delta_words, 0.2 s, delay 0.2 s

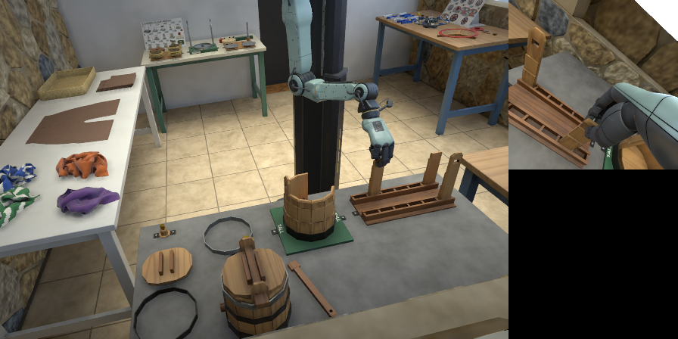R 417 750 1115, 0 100 0, 21 0 -98, 5, tips 19 45 148, 31 69 150, 8 69 150, -13 50 68. Base. Camera 935, -4 56 83, 100 8 0

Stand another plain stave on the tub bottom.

R left 30 up 39 near 7 tipaway 1 cw 4 close 5t504530487i497485494m499485493r500502499
